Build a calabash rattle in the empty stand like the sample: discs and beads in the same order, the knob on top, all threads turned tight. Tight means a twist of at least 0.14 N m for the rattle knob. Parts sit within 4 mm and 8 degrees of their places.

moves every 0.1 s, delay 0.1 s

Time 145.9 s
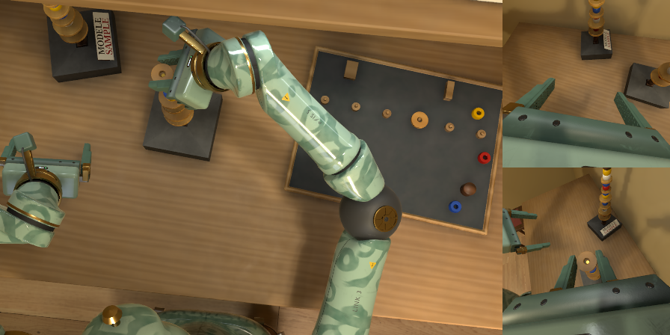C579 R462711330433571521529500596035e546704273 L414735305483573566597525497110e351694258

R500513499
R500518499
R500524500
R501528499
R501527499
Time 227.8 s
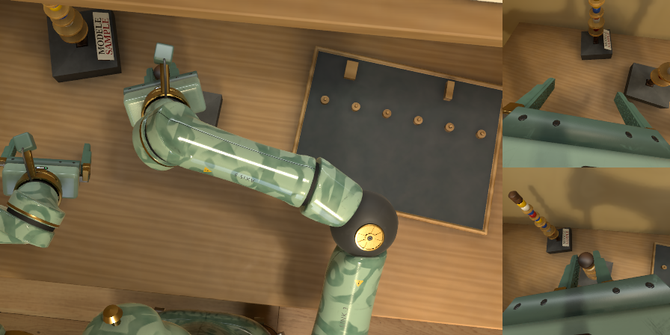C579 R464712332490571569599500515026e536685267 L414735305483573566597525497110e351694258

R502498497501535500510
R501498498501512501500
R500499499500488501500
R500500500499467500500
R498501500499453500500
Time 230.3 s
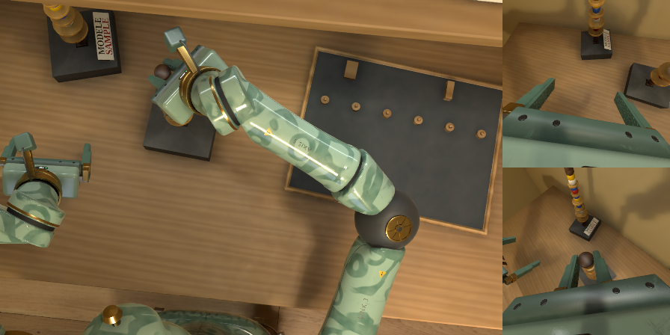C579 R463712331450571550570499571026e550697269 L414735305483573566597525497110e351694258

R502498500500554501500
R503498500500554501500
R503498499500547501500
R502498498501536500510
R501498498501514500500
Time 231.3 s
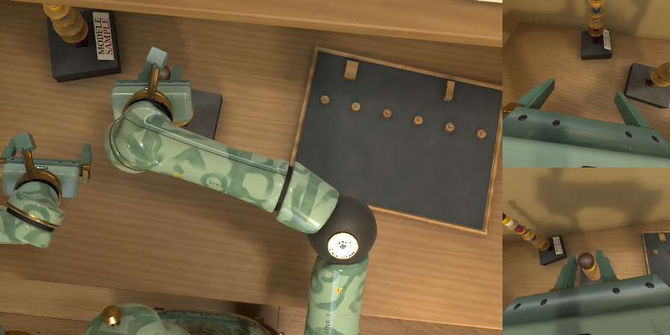C579 R464712332493571570599499510036e534683265 L414735305483573566597525497110e351694258

R498499498500446501500
R498500498500446501500
R498500498500448501500
R498499498500451500500
R499499497500456500500
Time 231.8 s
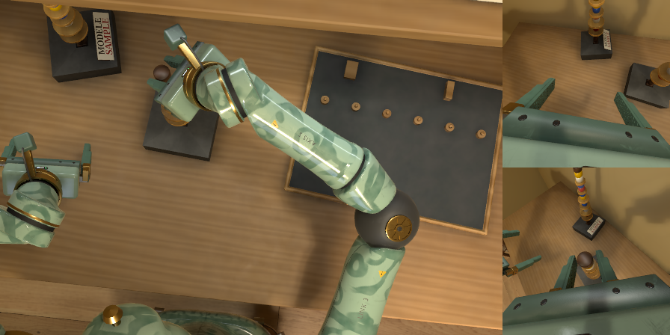C579 R463712331439571534548499588036e550700270 L414735305483573566597525497110e351694258

R499499497500464501500
R499500498500480501484
R499499499501503500500
R501499500501524499500
R502499501501538500500
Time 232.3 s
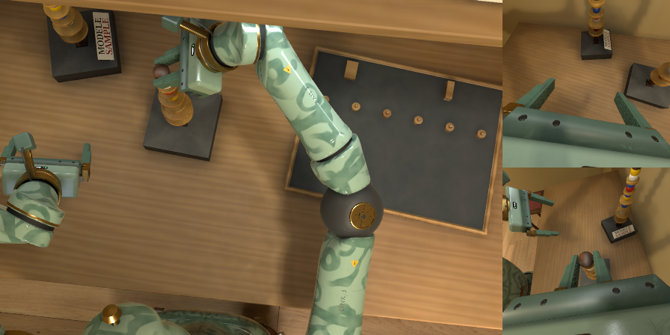C579 R462712330430571503505500600026e540701273 L414735306483573566597525497110e351694258

R501499502500544501500e526494491
R501499501500548501494
R501499501500550500500
R502499501500552500500
R502499501500554501500
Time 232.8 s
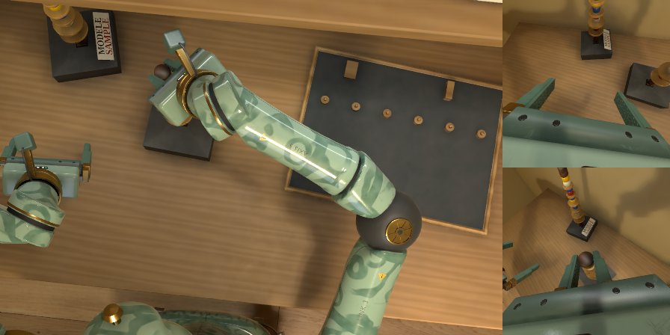C579 R463712331453571553574499567026e549695268 L414735306483573566597525497110e351695258

R503499500500554501500
R503498499500552500500
R502498498500544500500
R501498498501531501511
R501498498501507501500
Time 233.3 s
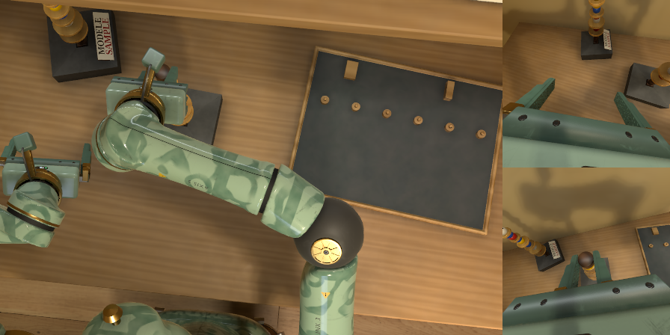C579 R465712332513571569598499483026e523679263 L414735306483573566597525497110e351694258

R500499499500484500500
R500500500499465500500
R498501500499453500500
R497501499499447500500
R497500498500446500500
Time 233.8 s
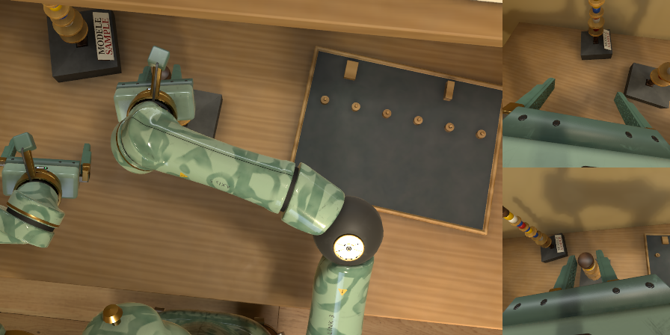C579 R464712331490571570599499515037e536683265 L414735305483573566597525497110e351695258

R497499498500447501500
R498499498500448501500
R499499498500450501500
R499500497500452500500
R498500497500458500500
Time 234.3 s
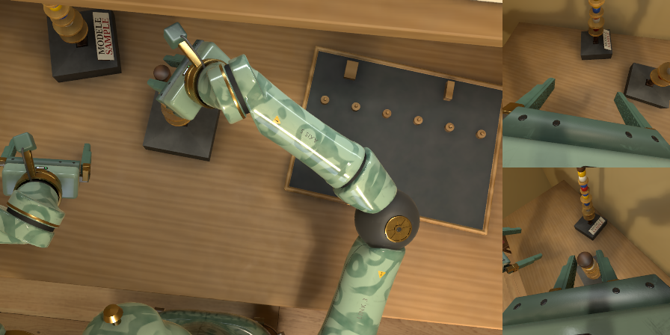C579 R463712331438572532545499589037e549699270 L414735305483573566597525497110e351695258

R498499497500466501500
R499498497501478501500
R500499498501490500500
hold
R500499500500500500500
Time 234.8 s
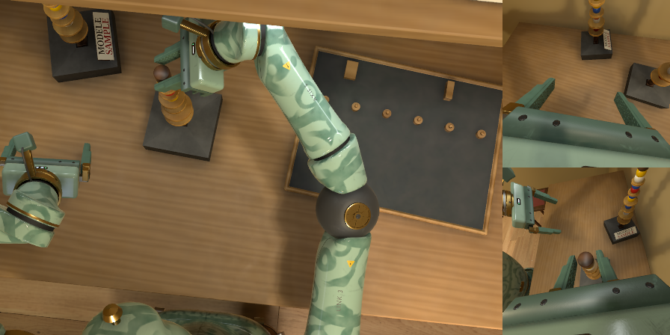C579 R463712330430571497495500600037e536700274 L414735306483573566597525497110e351694258

R500499500
R500499499500500500484
R500499500500507500500
R500499501500517500500
R500499501500529500500
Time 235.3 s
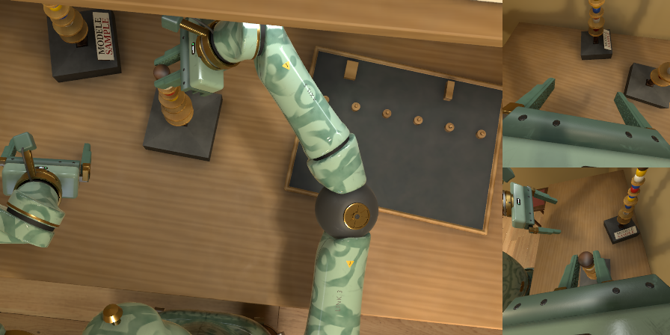C579 R463712330430571499499500600026e537700273 L414735306483573566597525497110e351694258

R501499501500539500500
R501499501501545500493e524491490
R501499501500549501504
R501499501500551501500
R501499501500552500500
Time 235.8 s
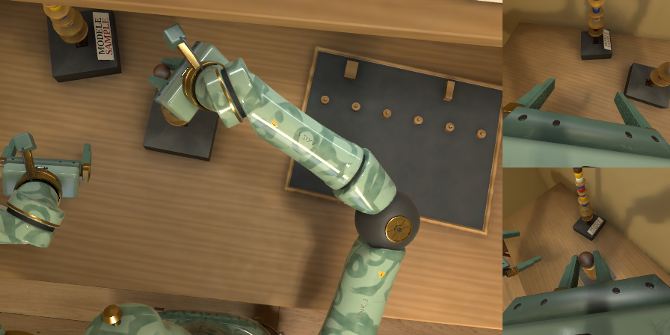C579 R463712331446571545564500577026e550697269 L414735305483573566597525497110e351694258

R502499501500553500500
R503499500500554501500
R504499499500551501500
R503498498500542500500
R501498498500527500510
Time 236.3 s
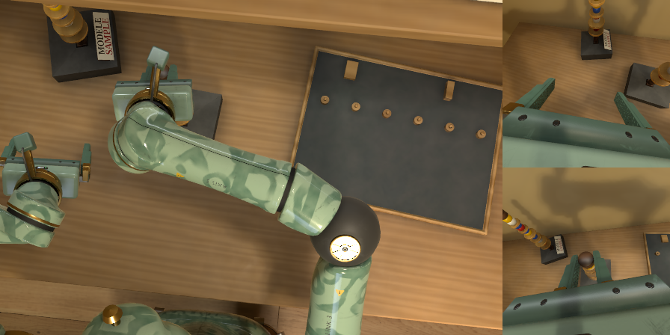C579 R464712332504571570600500495026e529680263 L414735305483573566597525497110e351694258

R500498498500503500500
R500499499500480500500
R500500500500461500500
R498501499499451500500
R497501498499447500500
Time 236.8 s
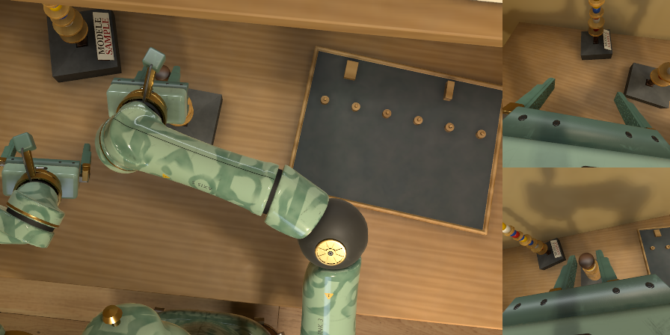C579 R464711332499571571600499502036e531680264 L414735305483573566597525497110e351694258

R497500498500446501500
R497499498500447501500
R498499498500449501500
R498499498500451501500
R499500498500453500500
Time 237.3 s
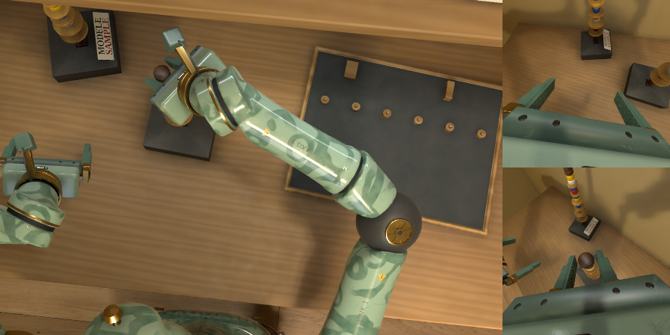C579 R463711331443571540557500582036e550697269 L414735305483573566597525497110e351694258

R499500497500459500500
R499499497501468501484
R499499498501489501500
R500499500501512500500
R502500501501531499500
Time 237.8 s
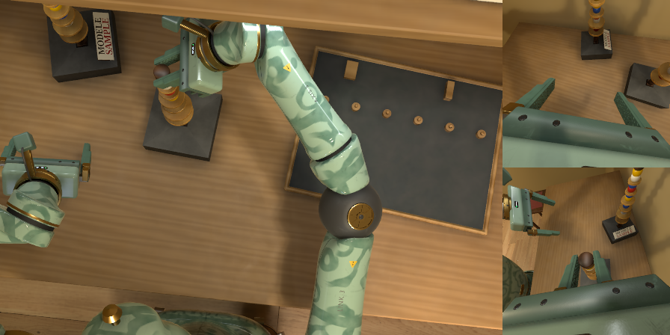C579 R462712330429571500500500600026e538700273 L414735306483573566597525497110e351694258

R502499502500541500500
R501499502500546501493
R501499502500549501504
R501499501500551500500
R502499500500552500500
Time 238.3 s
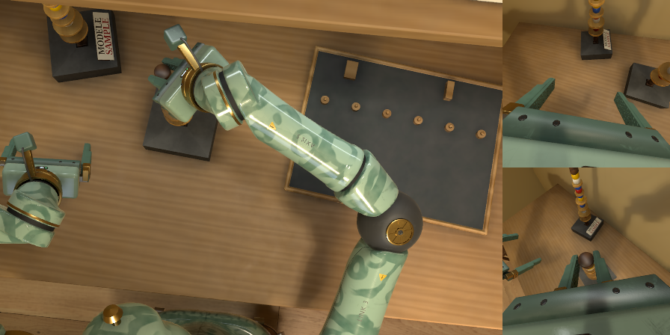C579 R463712331447571547566500575026e550695268 L414735305483573566597525497110e351694258

R502499500500554501500
R503499500500555501500
R503499499500550500500
R502498498500539500500
R501498498500521501510
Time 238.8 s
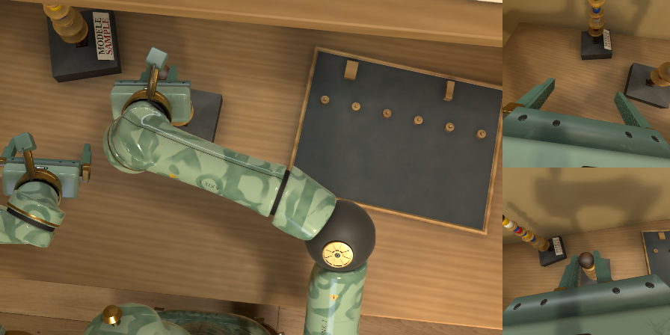C579 R464712332507571570600499491026e526678262 L414735305483573566597525497110e351694258

R500498499500498501500
R500499499500476500500
R499501499500459500500
R497501499500449500500
R497500499500446500500
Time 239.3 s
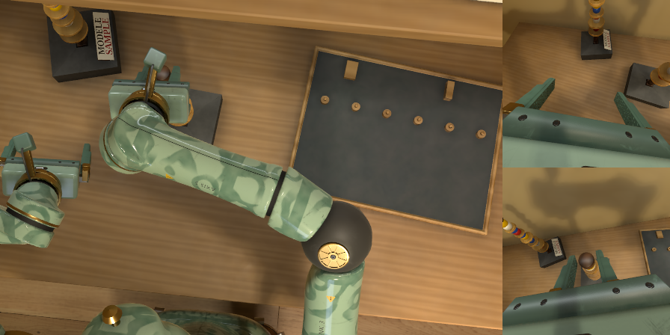C579 R464712331497571570600499505036e532679263 L414735305483573566597525497110e351694258

R497499498500447500500
R498499498500448501500
R498500498500449501500
R499500498500451501500
R498500497500453500500
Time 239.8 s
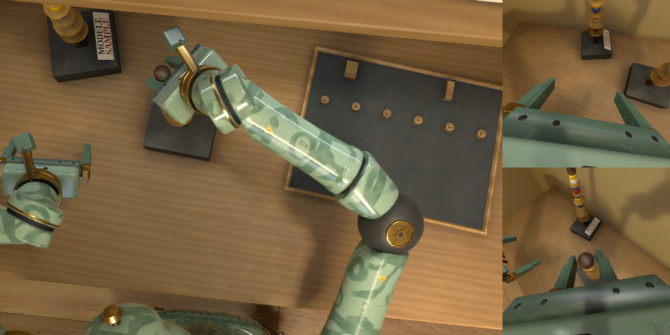C579 R463712331441571538554499584036e550696269 L414735305483573566597525497110e351694258

R499499497500461500500
R499499497500470501500
R499499498501483501500
R500499499501494500500
hold
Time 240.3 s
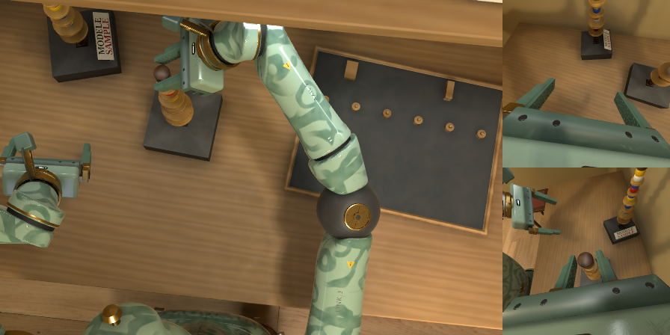C579 R462712330429570497495500600036e536699273 L414735306483573566597525497110e351694258

hold
R500500500500511500484
R500500501500522499500
R501499501500534500500
R501499501500542500500
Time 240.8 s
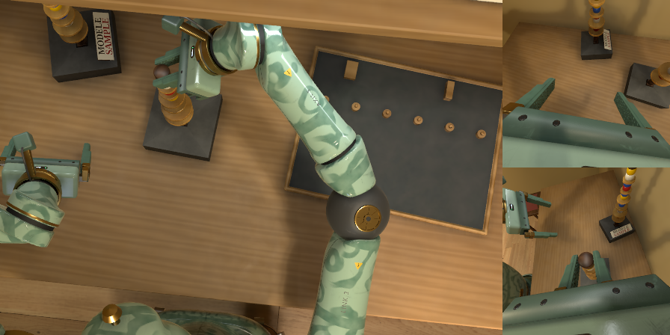C579 R463712330430571507510500600026e542700272 L414735306483573566597525497110e351694258

R501499501500547501494e519485487
R501499501500548501500
R501499501500550501500
R502499500500551501500
R502499500500552501500
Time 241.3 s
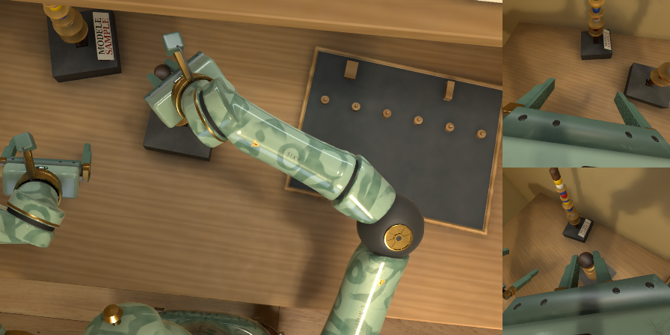C579 R463712331458571557580499560026e548690266 L414735305483573566597525497110e351694258

R502499500499552501500
R502498499500545501500
R502498498500535500511
R501498498500514501500
R500499499500491501500
